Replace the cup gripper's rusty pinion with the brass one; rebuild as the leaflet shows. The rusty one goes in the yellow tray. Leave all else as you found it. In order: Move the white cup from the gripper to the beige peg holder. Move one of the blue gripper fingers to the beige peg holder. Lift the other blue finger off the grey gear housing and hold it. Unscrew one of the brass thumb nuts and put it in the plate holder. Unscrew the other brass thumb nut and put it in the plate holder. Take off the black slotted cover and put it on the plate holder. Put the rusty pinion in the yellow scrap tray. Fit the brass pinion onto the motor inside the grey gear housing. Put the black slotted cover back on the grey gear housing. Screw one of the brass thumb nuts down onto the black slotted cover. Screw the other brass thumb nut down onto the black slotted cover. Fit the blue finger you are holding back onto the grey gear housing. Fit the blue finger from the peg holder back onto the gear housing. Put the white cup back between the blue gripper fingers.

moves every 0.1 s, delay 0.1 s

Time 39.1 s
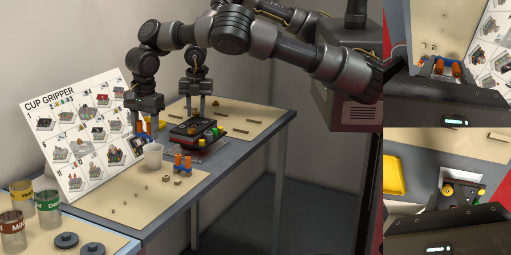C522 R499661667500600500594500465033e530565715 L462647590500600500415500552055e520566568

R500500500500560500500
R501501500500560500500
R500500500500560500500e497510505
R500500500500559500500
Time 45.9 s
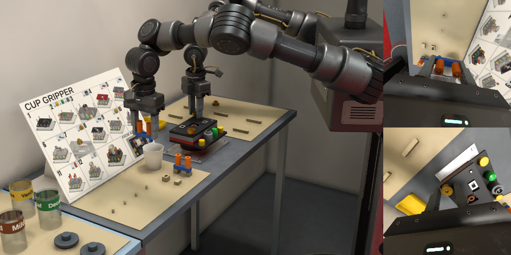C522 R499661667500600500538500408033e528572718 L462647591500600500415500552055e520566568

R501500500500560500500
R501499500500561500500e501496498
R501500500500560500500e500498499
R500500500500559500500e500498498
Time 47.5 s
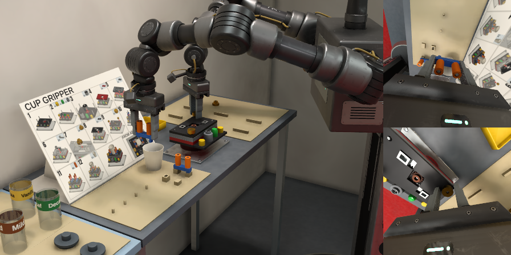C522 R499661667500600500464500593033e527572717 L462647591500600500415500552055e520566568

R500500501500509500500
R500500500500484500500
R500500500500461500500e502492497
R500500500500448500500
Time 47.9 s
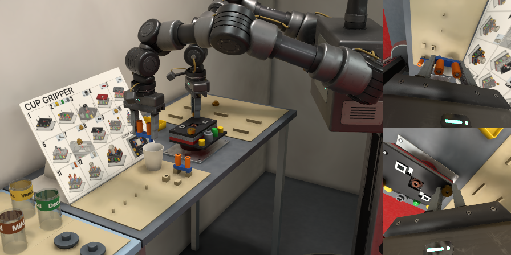C522 R499661667500600500468500595024e527573718 L462647591500600500415500552055e520566568

R500500500500441500500
R500500500500440500500e504487495
R500500500500440500500
R500500500500440500500
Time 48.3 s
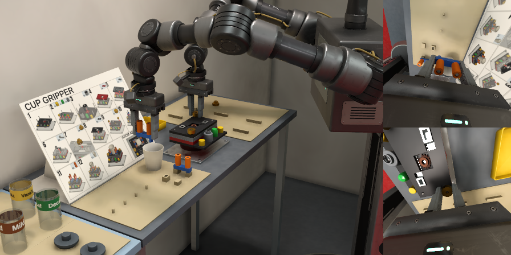C522 R499661667500600500410500543024e528569717 L462647591500600500415500552055e520566568

R500500500500440500500
R499500501500440500500e504487493
R499500501500440500500
R499500500500441500500
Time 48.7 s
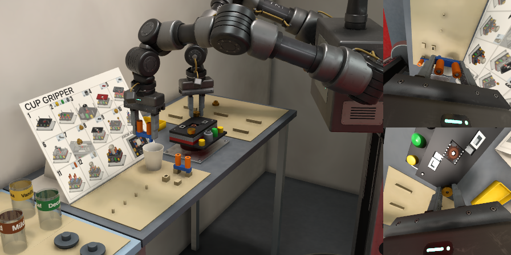C522 R500661667500600500407500463024e530564714 L462647591500600500415500552055e521566568

R499500500500441501500e505487492
R499500500500441501500e503491494
R498500500500440501500
R498500500500439500500e500500500
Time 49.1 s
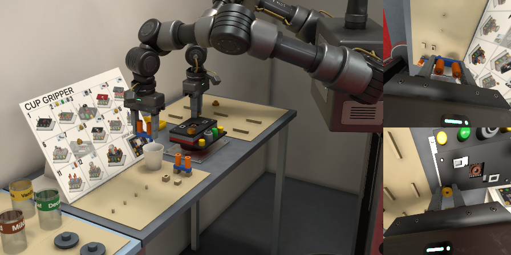C522 R500661667500600500463500407024e531560712 L462647591500600500415500552055e520566568

R498500500500439500500e500501501
R498500499500440501500e499502502
R498500499499440501500
R498500499499439500500e500501501
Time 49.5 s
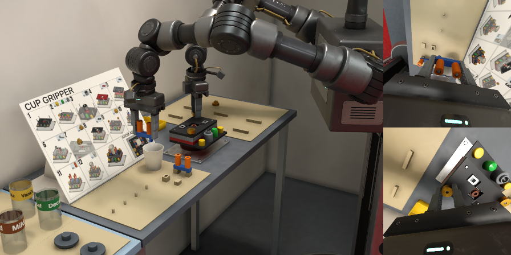C522 R500661667500600500543500410024e532559711 L462647591500600500415500552055e520566568

R498500499500439500500e500501501
R499500499500440500500e499503502
R499500499499440501500
R499500499499440500500e500501501
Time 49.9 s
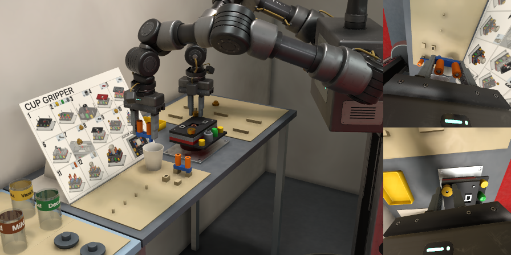C522 R499661667500600500596500471024e531560711 L462647591500600500415500552055e520566568

R499500500500440500500e500500500
R499500500500440500500e499502501
R499500500500440500500e500500500
R499500500500441500500
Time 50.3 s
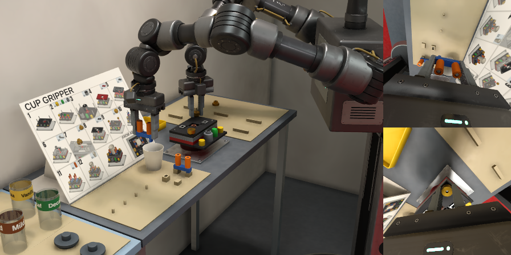C522 R499661667500600500586500550023e531559711 L462647591500600500415500552055e520566568

R499500500500452500500
R499500499500465500500
R499500499500480500500
hold
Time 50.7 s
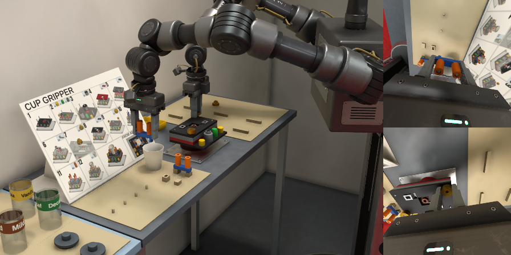C522 R499661667500600500543500590023e532558710 L462647591500600500415500552055e520566568

hold
R499500500500500500500
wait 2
R499500500500512500510
R499500500500525500500
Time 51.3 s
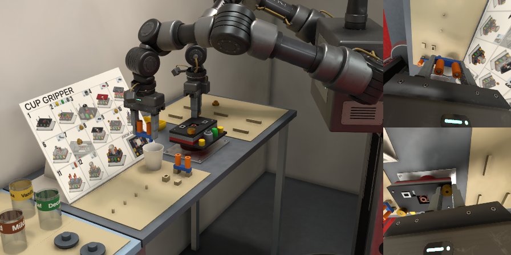C522 R499661667500600500539500592023e532557710 L462647591500600500415500552055e520566568

R499500499500541500500
R499500499500553500500
R500500500500559500500
R501499501500560500500
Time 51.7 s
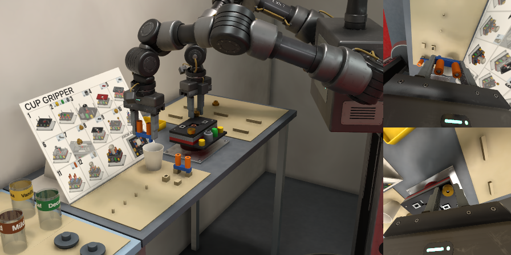C522 R499661667500600500578500563033e531560712 L462647591500600500415500552055e521566568

R501500500500560500500
R500500500500560500500e497510506
R500500500500560500500
R500500500500560500500
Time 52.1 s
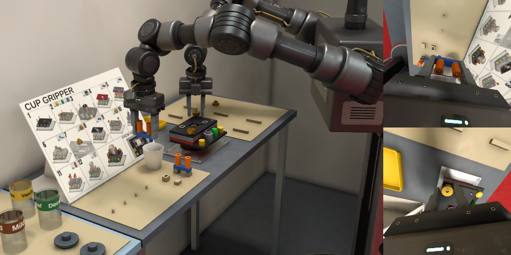C522 R499661667500600500599500486033e529565715 L462647591500600500415500552055e521566568

R501500500500561500500
R500500500500560500500
R500500500500560500500e497509503
R500500500500560500500e499501499
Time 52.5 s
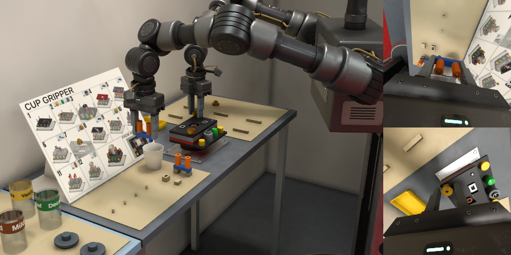C522 R499661667500600500557500418033e528570718 L462647591500600500415500552055e521566568

R501500500500560500500
R501500500500560500500e500501501
R500500500500560500500e500499499
R500500500500560500500
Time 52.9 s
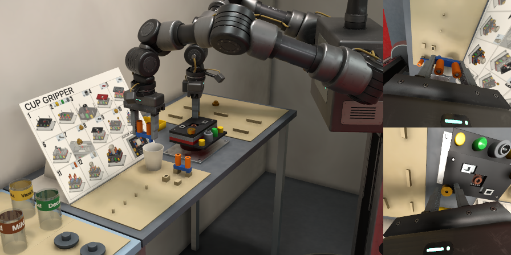C522 R499661667500600500478500402033e528571718 L462647591500600500415500552055e520566568

R500500500500560500500e500499498
R500500500500560500500e500500499
R500499500500559500500e501496498
R501500500500560499500e500499498
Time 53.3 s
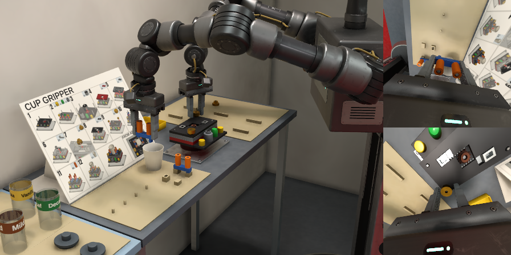C522 R499661667499600500413500450033e528571718 L462647591500600500415500552055e520566568

R501500500500561500500e500500499
R500500500500560500500e501498501
R500500500500559500500
R500499500500560500500e500500500
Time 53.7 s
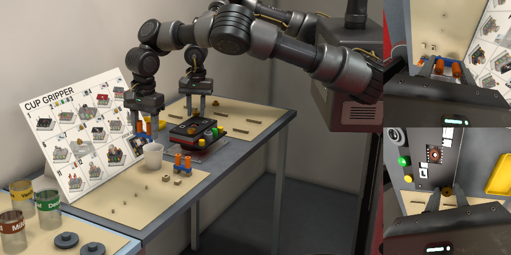C522 R499661667500600500404500530033e528571717 L462647591500600500415500552055e520566568

R501500500500560500500e500500500
R500500500500557500500
R500500500500549500500
R500500500500535500481
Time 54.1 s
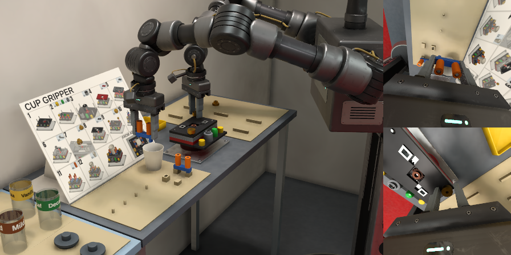C522 R499661667500600501455500589033e528571717 L462647591500600500415500552055e520566568

R500500500499508500500e501498502
R501500500500484500500
R501499500500462500500
R501499500500448500500
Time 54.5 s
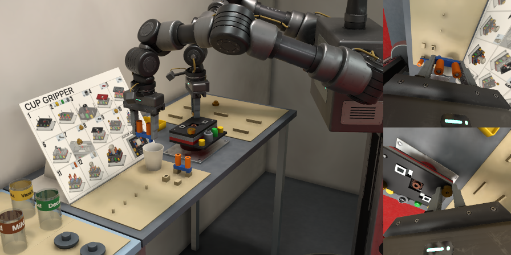C522 R499661667500600500473500596024e528572718 L462647591500600500415500552055e520566568

R501499500500441500500
R500499500500440500500e504486494
R500499500500440500500
R500499501500439500500
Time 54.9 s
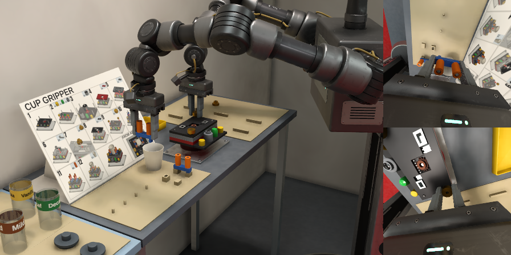C522 R499661667500600500415500553023e528568716 L462647591500600500415500552055e520566568

R500499501500440500500
R499499501500440500500e505486494
R499499501500440500500
R499499501500440500500
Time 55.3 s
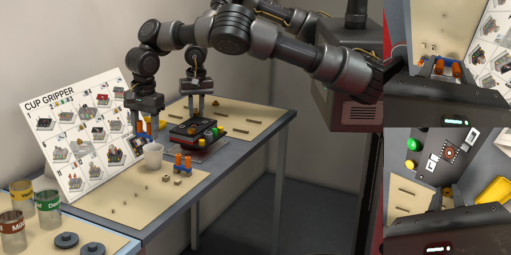C522 R500661667500600500404500473023e530564714 L462647591500600500415500552055e520566568

R499499501500440500500
R498499500500440500500e503493497
R498499500500440500500
R498499500500441500500e500499500
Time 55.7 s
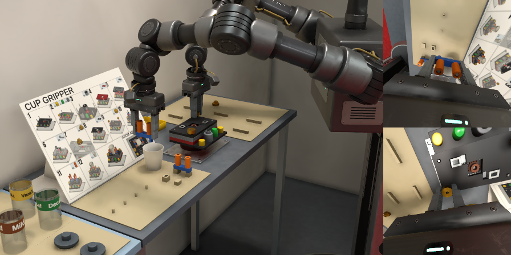C522 R500661667500600500455500411023e531560712 L462647591500600500415500552055e520566568

R498499500500440500500
R498499500499440500500e500501502
R498499499499439500500
R498499499500441500500e499503502
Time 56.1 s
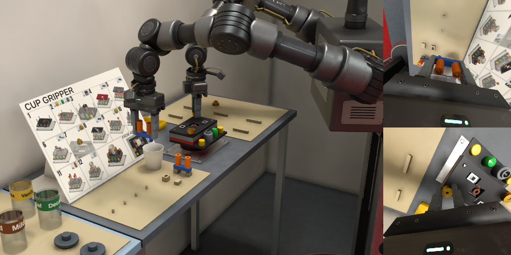C522 R500661667500600500535500406023e532559711 L462647591500600500415500552055e520566568

R498499499499440500500
R498499498499441500500e499502503
R498499498499439500500
R499499498499439500500e500500501
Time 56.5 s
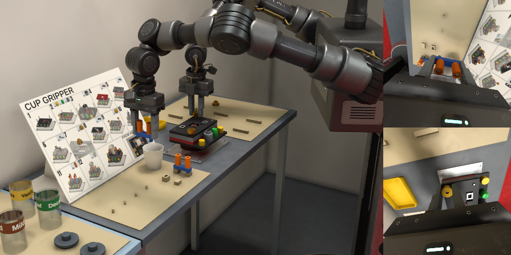C522 R500661668500600500592500460023e532559711 L462647591500600500415500552055e520566568

R499499498499439500500e501499500
R499499498499440500500e500501502
R500499498499440500500e500500500
R500499498499442500500
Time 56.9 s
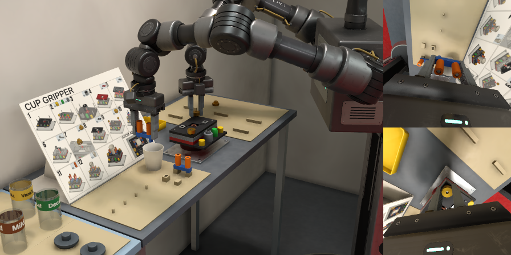C522 R499661668500600500591500542023e532559711 L462647591500600500415500552055e520566568

R500499498500451500500
R500499498500464500500
R500499498499480500500
hold
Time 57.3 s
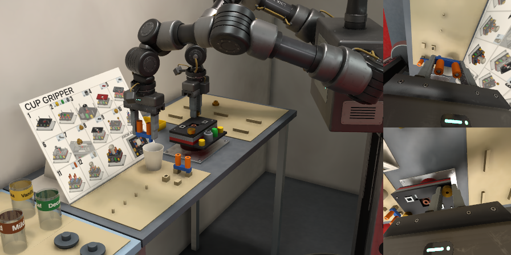C522 R499661667500600500546500589023e532557710 L462647591500600500415500552055e520566568

hold
R501499499500500500500
hold
R501499499500506500510
R501499499500517500500
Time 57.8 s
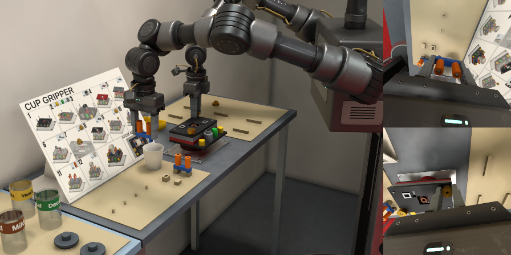C522 R499661667500600500539500592023e533557709 L462647591500600500415500552055e520566568

R501499499499532500500
R500500500500546500500
R499500500500555500500
R500500500500558500500
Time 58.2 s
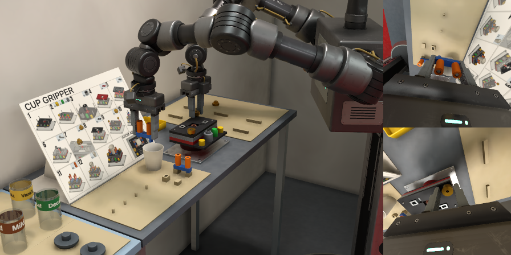C522 R499660667500600500571500570033e532559711 L462647591500600500415500552055e521566568

R500500500500558500500
R501500500500558500500
R500500501500558500500
R500500501500559500500e497509506
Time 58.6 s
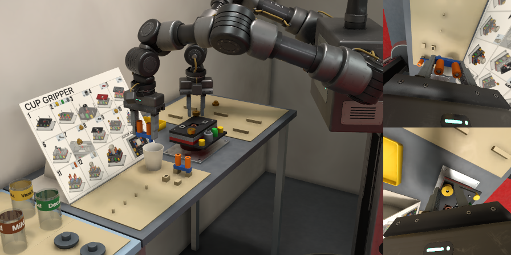C522 R499661667500600500600500498033e530564714 L462647591500600500415500552055e520566568

R500500500500559500500
R500500499500559500500
R500500500500558500500
R500500500500559500500
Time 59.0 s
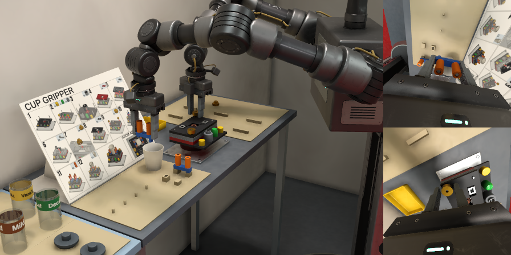C522 R499661667500600500568500427033e528568717 L462647591500600500415500552055e520566568

R500500500500559500500e500502501
R501500500500559500500
R501499500500558500500e501497499
R501500500500559500500e501496499
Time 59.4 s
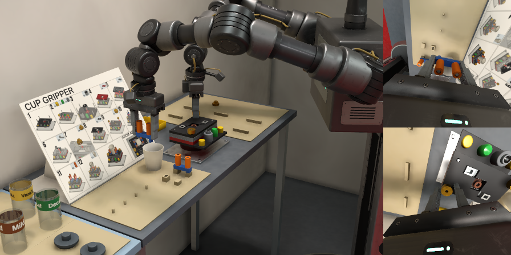C522 R499661667500600500494500400033e528571718 L462647591500600500415500552055e520566568

R500500500500559500500
R500500500500559500500e500500499
R500500500500559500500
R500500500500558500500e500499499
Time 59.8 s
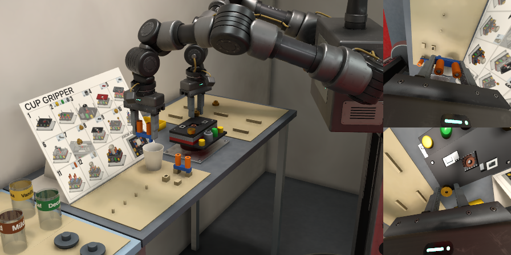C522 R499661667500600500424500435033e528571718 L462647591500600500415500552055e520566568

R501499500500559500500e500498499
R501499500500559500500
R501500500500558499500e500500499
R500501500500559499500e500500499
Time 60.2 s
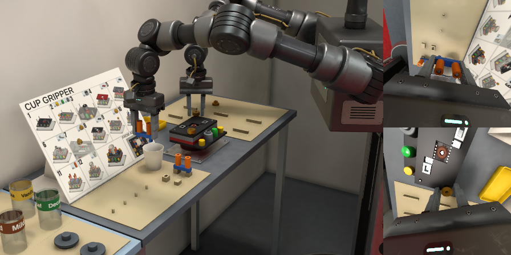C522 R499660667499600500400499510033e528571718 L462647591500600500415500552055e520566568

R499499500500553500500
R500499500500543500500e500500500
R500500501500521500481e502493498
R501500500500496500500
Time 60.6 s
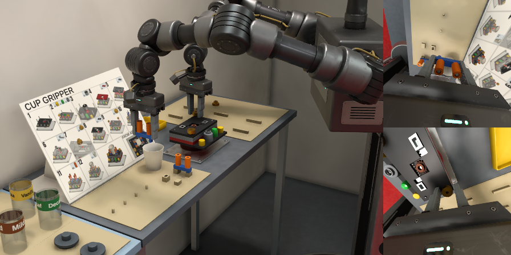C522 R499661667500600500431500573033e528571717 L462647591500600500415500552055e520566568

R501500499500472500500
R500500500500455500500e503490496
R500500500500445500500
R500500500500442500500
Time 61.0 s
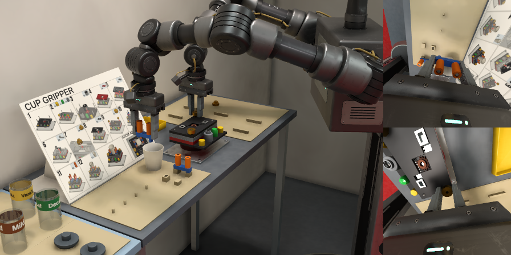C522 R499661667500600500414500551025e529568716 L462647591500600500415500552055e520566568

R500499500500441500500e505487495
R499500501500442500500
R499500501500441500500
R499500500500442500500e505487494
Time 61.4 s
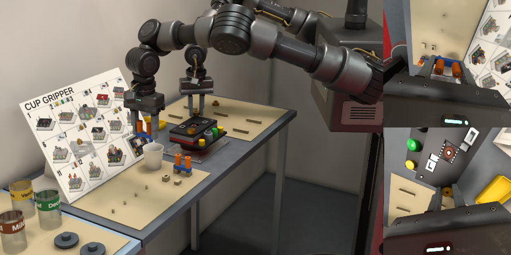C522 R500661667500600500406500465025e531562713 L462647591500600500415500552055e521566568

R499499500500442500500
R499499500500442500500e502494497
R498499500500441500500
R498500500500441500500e499502501
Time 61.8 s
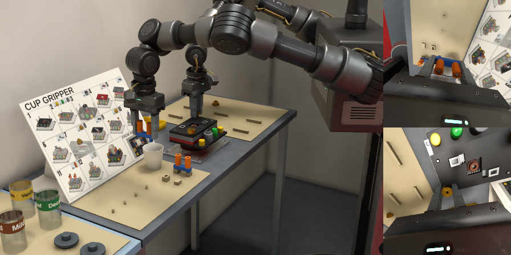C522 R500661667500600500451500413025e532559711 L462647591500600500415500552055e520566568

R498500500500441500500
R498499500499441500500e499503503
R498500499499442500500
R498500499499442500500e500501501
